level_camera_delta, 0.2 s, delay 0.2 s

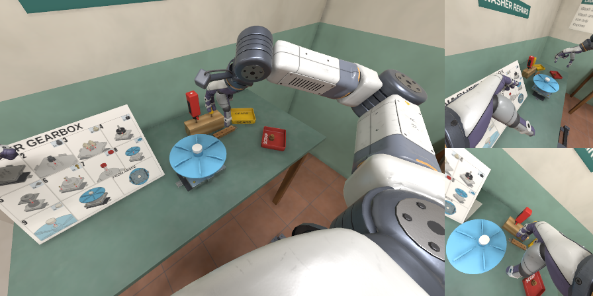R -11 314 418, 0 100 0, -54 0 84, 73, tips 14 3 124, 24 90 125, 6 91 125, -10 41 66, -21 39 60. L -448 268 169, 74 68 3, -3 7 -100, 96, tips 15 12 123, 21 -104 125, 4 -106 125, -13 -107 122, -28 -104 102. Base. Head -28 48. Camera 596, 0 74 67, 100 0 0

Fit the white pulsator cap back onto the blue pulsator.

done
